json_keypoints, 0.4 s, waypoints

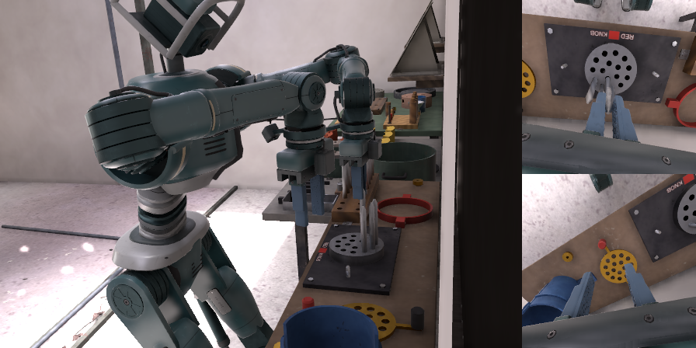R 374 -232 200, 1 0 -100, 30 95 0, 44. L 423 0 156, 0 1 -100, 14 99 1, 11. Base. Camera 585 -1039 540, -33 90 -30, 94 32 -8
{"right": {"points": [372.6, -232.3, 319.7, 364.2, -262.7, 199.6, 383.1, -201.8, 199.8]}, "left": {"points": [422.6, -1.2, 276.2, 424.9, 15.4, 156.3, 420.7, -15.3, 156.0]}, "base": [0.0, 0.0, 0.000]}

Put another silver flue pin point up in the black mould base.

{"right": {"points": [372.5, -232.0, 319.7, 364.0, -262.4, 199.6, 383.0, -201.5, 199.8]}, "left": {"points": [422.6, -1.9, 271.3, 424.3, 9.9, 151.5, 421.6, -9.9, 151.2]}, "base": [-0.2, 0.1, 0.000]}
